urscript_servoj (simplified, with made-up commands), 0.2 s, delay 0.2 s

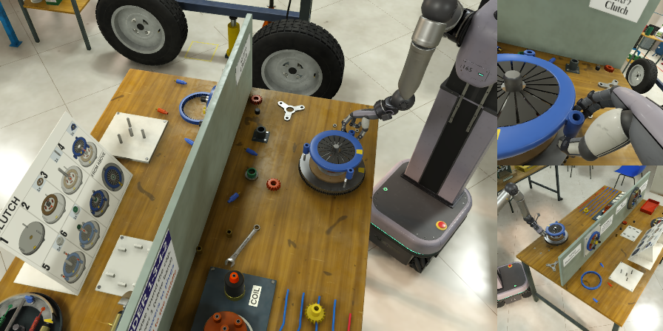R joints 132 -8 7 124 68 44 36, 469 -195 106, 52 4 -85, 8 -100 0, 34, tips 13 16 104, 20 63 105, 5 62 105, -8 34 55. Torso joints 798. Base. Camera 1463 282 1244, -46 -43 -78, -69 73 0
servoj([2.3095, -0.1367, 0.1226, 2.1703, 1.1893, 0.7642, 0.6267])
rq_move(148)
set_thumb([0.013, 0.016, 0.104])
set_index([0.020, 0.063, 0.105])
set_middle([0.005, 0.062, 0.105])
set_ring([-0.008, 0.034, 0.055])
set_torso([0.798])
set_base([0.000, 0.000, 0.0000])

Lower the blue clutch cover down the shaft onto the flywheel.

rq_move(191)
set_thumb([0.013, 0.023, 0.104])
set_index([0.020, 0.056, 0.105])
set_middle([0.005, 0.054, 0.105])
set_ring([-0.008, 0.034, 0.054])
set_base([0.000, 0.000, -0.0001])
